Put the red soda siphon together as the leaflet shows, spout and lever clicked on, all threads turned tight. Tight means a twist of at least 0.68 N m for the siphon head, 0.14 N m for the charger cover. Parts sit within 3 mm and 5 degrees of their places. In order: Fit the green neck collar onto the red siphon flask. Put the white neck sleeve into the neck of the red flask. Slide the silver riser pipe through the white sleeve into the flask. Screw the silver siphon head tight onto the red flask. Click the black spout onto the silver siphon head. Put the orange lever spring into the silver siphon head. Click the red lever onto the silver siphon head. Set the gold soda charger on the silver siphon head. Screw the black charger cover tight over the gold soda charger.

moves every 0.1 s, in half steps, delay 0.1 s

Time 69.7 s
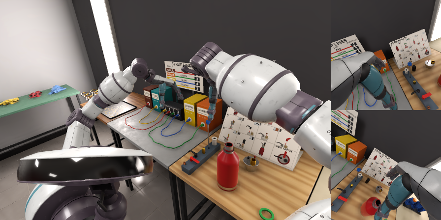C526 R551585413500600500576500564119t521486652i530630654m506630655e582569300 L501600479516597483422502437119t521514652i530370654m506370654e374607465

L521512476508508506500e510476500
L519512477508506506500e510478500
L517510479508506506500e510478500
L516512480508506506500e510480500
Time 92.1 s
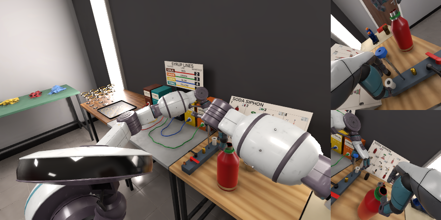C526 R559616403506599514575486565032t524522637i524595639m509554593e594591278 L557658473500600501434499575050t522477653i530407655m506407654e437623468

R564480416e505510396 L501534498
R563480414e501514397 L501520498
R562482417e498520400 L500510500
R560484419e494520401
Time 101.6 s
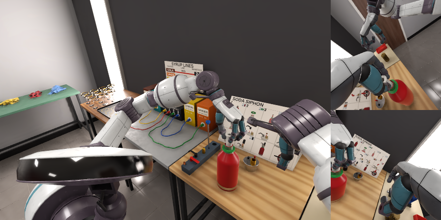C526 R589606361506599514575487565032t524522637i524595639m509554593e589600232 L556614405502600499435503576015t521462653i530430655m506424654e442599465

L500514500e499510502
L500510502e499506502
L498514500e498506500
Re500502500 L498514500
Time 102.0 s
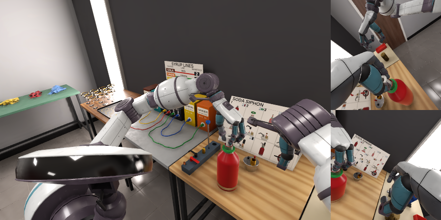C526 R589606361506599514575487565032t524522637i524595639m509554593e589600232 L555616405502600499435503576015t521462653i530430655m506424654e441600465

L500516500
L502506500
L500514500
L500512500
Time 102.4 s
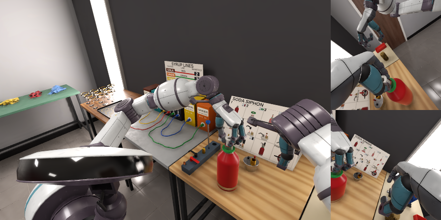C526 R589606361506599514575487565032t524522637i524595639m509554593e589600232 L555619405502600499435502576015t521462653i530430655m506424654e441601465

L500512502
L500500500
hold
hold
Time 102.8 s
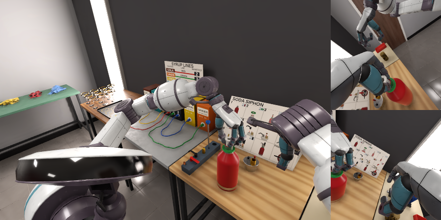C526 R589607361506599514575487565032t524522637i524595639m509554593e589600232 L555619405502600498435503576015t521462653i530430655m506424654e441602466

hold
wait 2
L500500502t501493499i500506498m500501500
Lt500498500i500501500
Lt500501500i500499500m500499500
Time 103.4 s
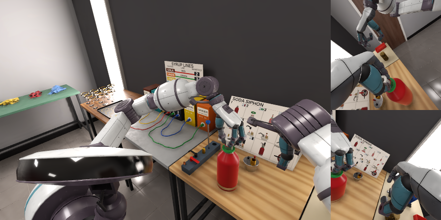C526 R589607361506599514575487565032t524522637i524595639m509554593e589600232 L555619405502600499435502576015t521463654i530430655m506424654e441602466

hold
Lt500501500i500499500m500499500
Li500499500m500499500
Lt500504500i500496500m500496500
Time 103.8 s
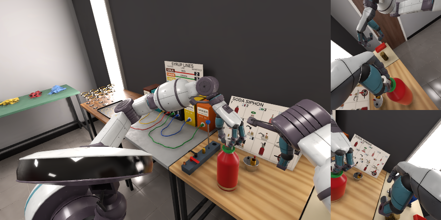C526 R589607361506599514575487565032t524522637i524595639m509554593e589600232 L555619405502600499435502576019t521465654i530428655m506423654e441602466

Lt501506499i500490499m500492500
Lt501508499i500485499m500489500
Lt501508500i500486500m500490500
Lt500505500m500495500
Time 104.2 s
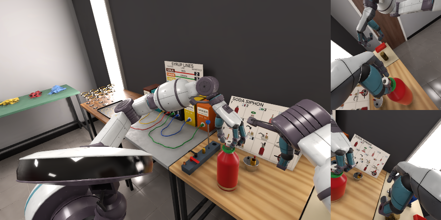C526 R589607361506599514575487565032t524522637i524595639m509554593e589600232 L555619405502600499435502576036t521471653i530416654m506413654e441602466

Lt500501500m500499500
hold
hold
L500478500t500499500i500501500
L499454502t500497500
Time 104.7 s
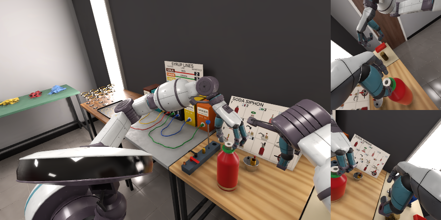C526 R589607361506599514575487565032t524522637i524595639m509554593e589600232 L555619405502600499435502576043t522474653i530411655m506411654e441601465

L497434521t500494499i500504499m500501500e500470494
L491434546500498500500t500499500i500501500m499500500e493470496
L486456578500496500500m500501500e476482502
L480486602500496502500
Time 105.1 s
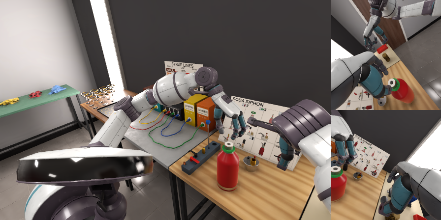C526 R589607361506599514575487565032t524522637i524595639m509554593e589601232 L555606411502600499434503575038t522470653i530413654m506411654e439596465

L480504616500494502500
L480504616t500501500
L479506614500494500500e473510509
L479506613e477504506
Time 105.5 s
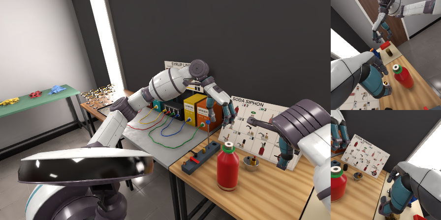C526 R589607362506599514575487565032t524522637i524595639m509554593e589600232 L551606434502600498432503573039t521472653i530412655m506412654e433600467

L479504614502494501500e478500503
L481510612e490508502
L485514597502496501500e492504502
L488526575502496501500
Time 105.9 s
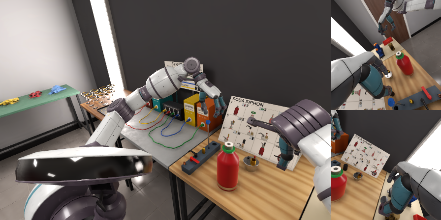C526 R589606361506599514575487565032t524522637i524595639m509554593e589600232 L547607457502600498430503571040t521472653i530412655m506412654e430601468

L492528543
L496526516
L500516500
hold
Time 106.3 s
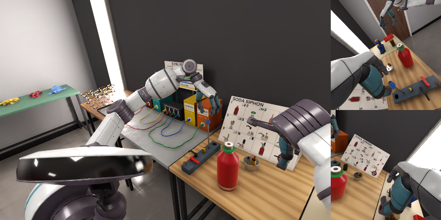C526 R589607361506599514575487565032t524522637i524595639m509554593e589600232 L546613465501600499428502570040t521472653i530412655m506412654e429603468

hold
hold
hold
L500520500500500498500
L500542498499500496500
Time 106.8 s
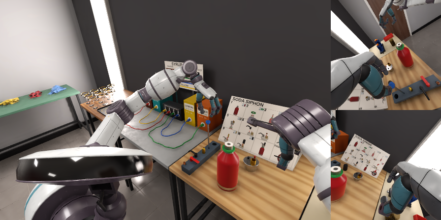C526 R589607361506599514575487565032t524522637i524595639m509554593e589600232 L546613465501600499428501570040t521472653i530412655m506412654e429604469

L500558500
L500554500e481524505
L500544500e486518503
L502530500e492512502
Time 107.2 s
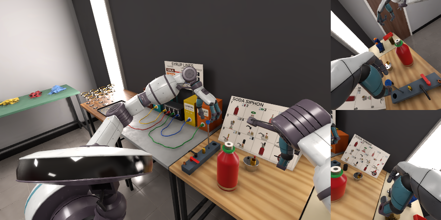C526 R589607361505599514575487565032t524522637i524595639m509554593e589601232 L546624465503600499428503570040t521472653i530412655m506412654e425609470

L502514500
hold
hold
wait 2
Lt500497500i500504500m500503500
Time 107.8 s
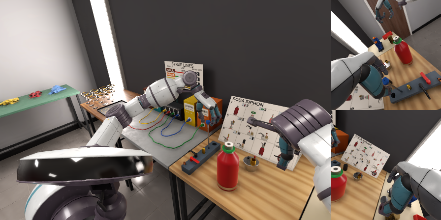C526 R589607361506599514575487565032t524522637i524595639m509554593e589600232 L546627465503600499428503570040t521472653i530412655m506412654e425610470

Lt500496500i500505500m500504500
Lt500496500i500505500m500504500
Lt500496500i500505500m500504500
Lt500497500i500505500m500504500
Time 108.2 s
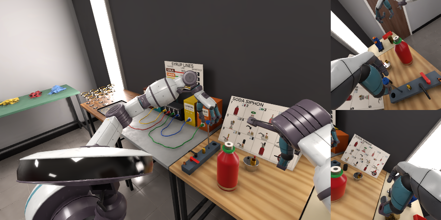C526 R589607361506599514575487565032t524522637i524595639m509554593e589600232 L546627465503600499428503570030t522468653i530418655m506416654e425610470

Lt500497500i500505500m500504500
Lt500496500i500505500m500504500
Li500505500m500504500
Lt500496500i500505500m500504500
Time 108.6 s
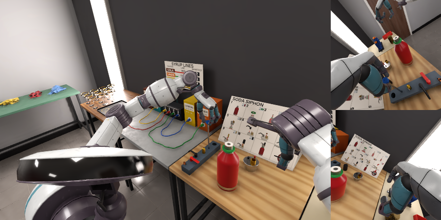C526 R589607361506599514575487565032t524522637i524595639m509554593e589600232 L546627465503600499428503570021t522464653i530424655m506421654e425610470

Lt500501500i500506500m500504500
Lt500499500i500502500m500499500
L500502500t500495499i500502499m500500499
Lt501490498i500503498m500500499
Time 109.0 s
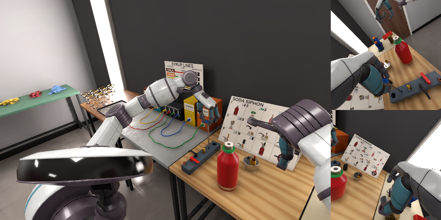C526 R589607361506599514575487565032t524522637i524595639m509554593e589600232 L546627465503600499428503570019t522464653i530427655m506422654e425610470

Li500504498m500502499
Lm500503499
Li500504499m500504499
hold
Lt500493498
hold
L500496500i499504499
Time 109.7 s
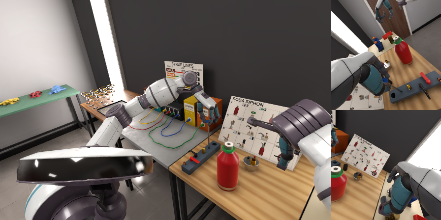C526 R589607361506599514575487565032t524522637i524595639m509554593e589600232 L546627465503600499428503570016t522462653i530428654m506423654e425610470

L500478500t500492498m500504499
L500456500
L498438500
L498432499e513464495
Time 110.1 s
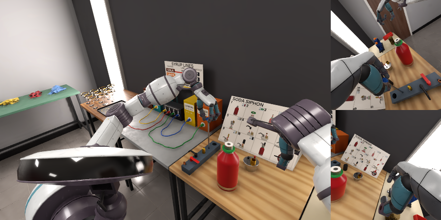C526 R589607361506599514575487565032t524522637i524595639m509554593e589600232 L546619465503600499428503570016t522462653i529428654m505423654e427607469

L499432496e515462492
L501430489e512462491
L504426474e516462490
L508420459e517458487
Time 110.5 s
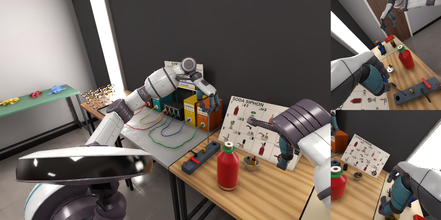C526 R589606361506599514575487565032t524522637i524595639m509554593e589600232 L546605462503600499428503570016t522462653i529428654m505423654e430599468

L512420441
L515416426
L513416420500500502500
L515416420e530448478
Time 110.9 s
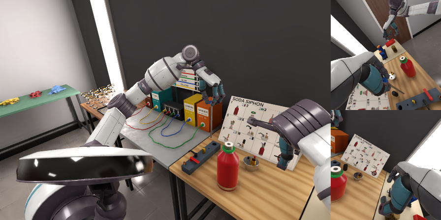C526 R589607361506599514575487565032t524522637i524595639m509554593e589600232 L548588449502600499428502570016t522461653i529428654m505423654e435591464

L516420418e529446476
L517426413e531450476
L516434409500500500500e531454476
L517440403e531454474
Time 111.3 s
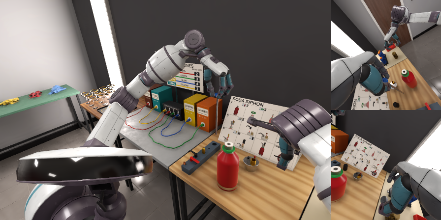C526 R589606361506599514575487565032t524522637i524595639m509554593e589600232 L551573431502600500428502570016t522461653i529428654m505423654e441580459

L518448399500500502500
L520454398
L518472409
L515488428e521482484
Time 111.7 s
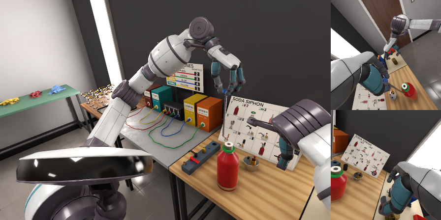C526 R589606361506599514575487565032t524522637i524595639m509554593e589600232 L555564411501600500428500570016t522461653i529428654m505423654e448573454

L507506461e505492495
L500516485
L498516500
hold
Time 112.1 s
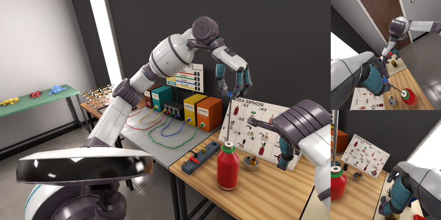C526 R589607361506599514575487565032t524522637i524595639m509554593e589600232 L555566406501600500428501570016t522461653i529428654m505423654e449572453

hold
hold
hold
hold
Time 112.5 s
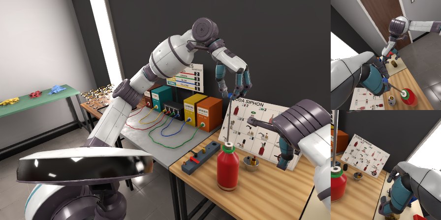C526 R589606361506599514575487565032t524522637i524595639m509554593e589600232 L555566406501600500428501570016t522461653i529428654m505423654e449573453

L500500502
Lt499492498m501505498
hold
L500502498500500498500
L498508499501500496500
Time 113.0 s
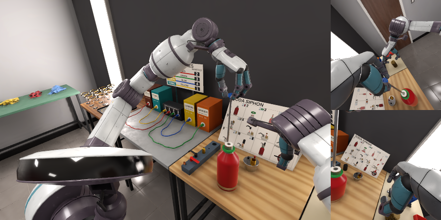C526 R589607361506599514575487565032t524522637i524595639m509554593e589600232 L555566406501600500428501570015t521462653i529429654m506423654e449573454

L496512501501500496500
L496508501501500496500
L498504500
hold
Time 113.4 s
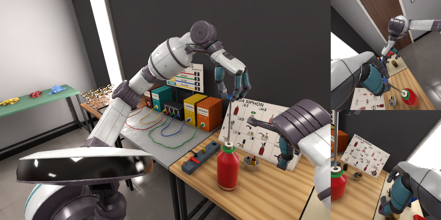C526 R589607361506599514575487565032t524522637i524595639m509554593e589600232 L555568406504600500428503570015t521462653i529429654m506423654e447574455

hold
hold
hold
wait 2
L501500498
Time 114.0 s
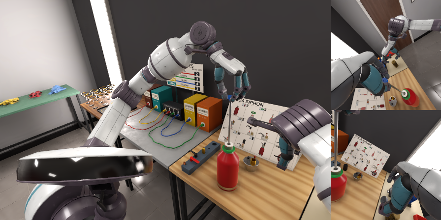C526 R589607361506599514575487565032t524522637i524595639m509554593e589600232 L555568406504600500428503570015t521462653i529429654m506423654e447574455

L501502496
L501506498
L500510500
L500512500
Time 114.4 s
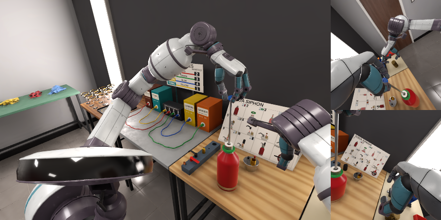C526 R589607361506599514575487565032t524522637i524595639m509554593e589600232 L555569405504600500428503570015t521462653i529429654m506423654e447575455

L500510500
L500510500
L500508500
hold
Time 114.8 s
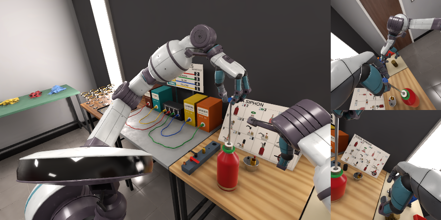C526 R589607361506599514575487565032t524522637i524595639m509554593e589600232 L555571405504600500428503570015t521462653i529429654m506423654e446576456

hold
hold
L500520500
L500542500e486518512
L500562502e484528516
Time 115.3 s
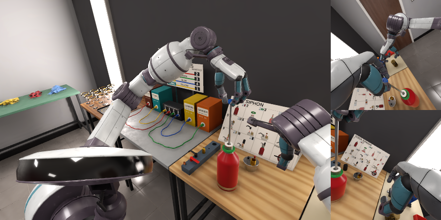C526 R589607361506599514575487565032t524522637i524595639m509554593e589600232 L555575405504600501428503570015t521462653i529429654m506423654e446578457

L500568502e484534518
L500572500e484536518
L500574500
L500574500
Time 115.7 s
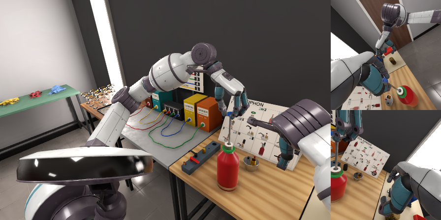C526 R589607361506599514575487565032t524522637i524595639m509554593e589600232 L555589406504600501428503570015t521462653i529429654m506423654e442585461

L500574500
L500574500e485534514
L500574500t501492498i500503499e481530513
L500572500
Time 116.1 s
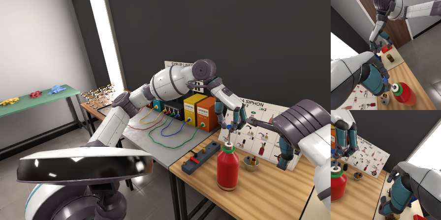C526 R589607361505599514575487565032t524522637i524595639m509554593e589600232 L555605405504600500428503570015t521462653i530429654m506423654e440592464

L500570500
L500558500
L500544500
L500526500
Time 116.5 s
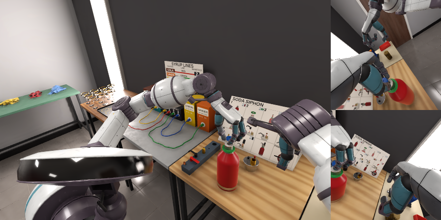C526 R589607361506599514575487565032t524522637i524595639m509554593e589600232 L555617406504600500428503570015t522462653i530429654m506423654e438599466

L500516500
L500506500
hold
hold
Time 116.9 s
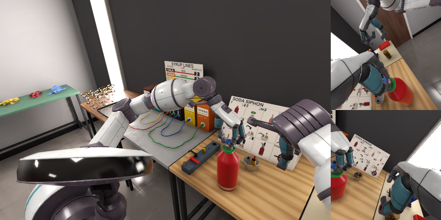C526 R589606361506599514575487565032t524522637i524595639m509554593e589600232 L555619405504600500428503570016t522462653i530429654m506423654e438600466

Lt500496499i500501499m500503499
Lt499500500i500500501m500501500
Lt500501500i500499500m500499500
hold
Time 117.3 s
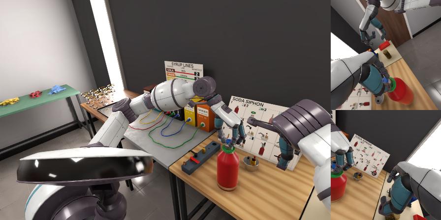C526 R589607361506599514575487565032t524522637i524595639m509554593e589600232 L555619405504600500428503570018t522463653i530428655m506422655e438600466

Lt500501500i500499500m500499500
Lt500501500i500498500m500499500
Lt500505500i500495500m500495500
Lt500504500
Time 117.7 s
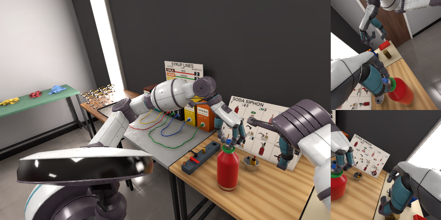C526 R589607361506599514575487565032t524522637i524595639m509554593e589600232 L555619406504600500428503570022t522465653i530425655m506420655e438600466

Lt500502500i500496500m500498500
Li500495500
Lt500499500
hold
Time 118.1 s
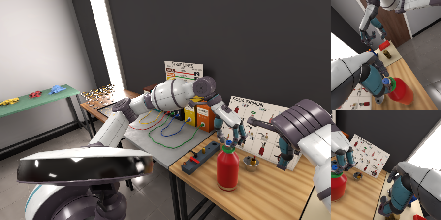C526 R589607361506599514575487565032t524522637i524595639m509554593e589600232 L555619406504600500428503570028t522467653i530419654m506418654e438600466

hold
hold
hold
hold
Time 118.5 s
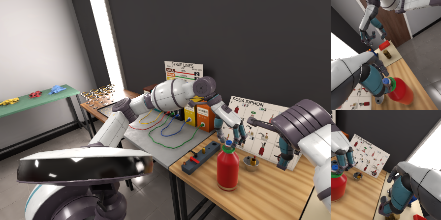C526 R589607361506599514575487565032t524522637i524595639m509554593e589600232 L555619406504600500428503570028t522466653i530418655m506418654e438600466

hold
hold
hold
hold
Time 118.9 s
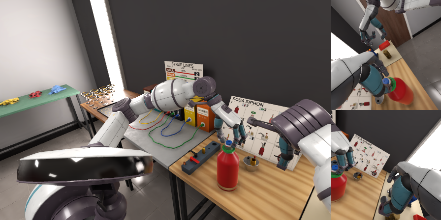C526 R589607361506599514575487565032t524522637i524595639m509554593e589600232 L555619406504600500428503570028t522466653i530418655m506418654e438600466

hold
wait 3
Rt500497504i500504505m500500505
Rt501488512i501515513m499504524
Rt502476515i503527514m497529550
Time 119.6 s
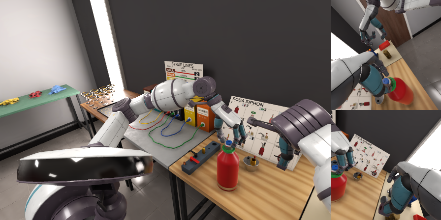C526 R589607361506599514575487565036t524520640i523598642m509554596e589600232 L555619406504600500428503570028t522466653i530418655m506418654e438600466

Rt498472510i504524508m497566553
Rt500478503i505513502m499563534
Rt499489500i504503501m500542510
Rt498496499i502503500m500520500
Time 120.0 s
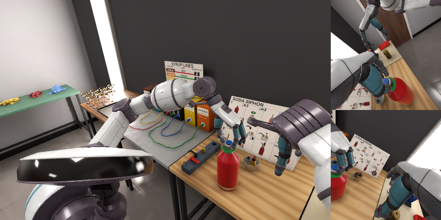C526 R589607361506599514575487565111t524489653i528625654m506616655e589600232 L555619406504600500428503570028t522466653i530418655m506418654e438600466

Rt498498499i501504499m500510500
Rm500506500
hold
hold
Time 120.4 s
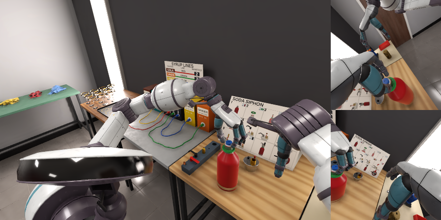C526 R589607361506599514575487565119t522486651i530630653m506630654e589600232 L555619406504600500428503570028t522466653i530418655m506418654e438600466

hold
R500506510500492500500t499509502i500493501m500497500 L500478500t500503500i500497500m500497500
R502514524498484499500t499512502i500490501m500494500 L498454500t500506500i500493500m500494500e500470494
R502524541498474499500m500491500 L496436507498494500500t500509500i500491500m500491500
R502530551498466499500t500506500i500494500m500490500 L489438515493488504500t500510500i500489500m500490500
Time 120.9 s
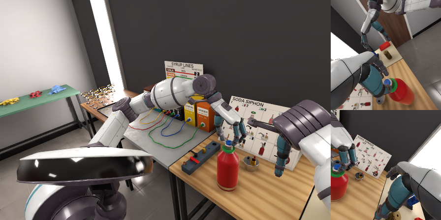C526 R589608365505599513570487570108t521495653i530621654m506626654e590601234 L555613406504600500428503570036t522470653i530414655m506414654e438596465

R504536557498462499500t500504500i500495500m500495500 L487458522487480507500t500511500i500489500m500489500
R504536559498460499500m500495500 L486478526482474511500t500512500i500489500m500489500
R504536559498460499500t500503500i500497500m500499500e511516536 L485494531481470513500t500512500i500489500m500489500
R504536559498460499500t500508501i500494501m500497500e511516536 L481500532481470513500t500512500i500489500m500489500
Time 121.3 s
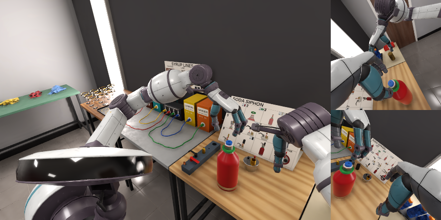C526 R590615376503599511548489587096t521500653i530616654m506618654e593606241 L552605410499600491418505557064t521484653i530400655m506400655e434594466

R502536559498460499500t500500499i500500501e511516545 L481504530480470511500t500511500i500489500m500489500
R502538559498460499500t500498500i500502500e512520549 L482508527478468512500t500511500i500489500m500489500
R503534561498460499500 L486510526478468512500t500511500i500489500m500489500
R504536559498462499500 L485516524480468509500t500511500i500490500m500489500
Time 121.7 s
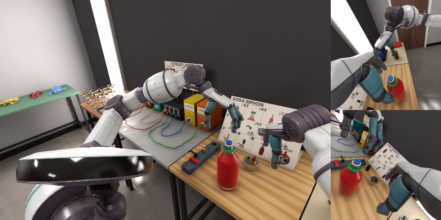C526 R591623388501600509522491597093t521502653i530615655m506616654e595609251 L549606415494597476407504537092t521498653i530385655m506386655e426596468

R504536559498462499500 L487520522478470503500t500509500i500493500m500491500
R504536559496462499500 L486524518477470498500t500506500i500495500e438522509
R502536559496460499500 L487528516476470494500
R502536559498460499500 L489532513476470494500
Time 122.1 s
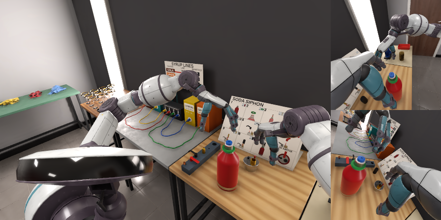C526 R592630400499600506494494600094t521501653i530616655m506616654e597614265 L546610418499592460401506516114t521509653i530375655m506376655e415600470

R502536559498460499500e501518576 L492536510476470494500
R502536559498460499500e498514581 L494538508476470494500
R502536559495462497500 L494538508476468494500
R502536559495462497500 L492540508476468496500
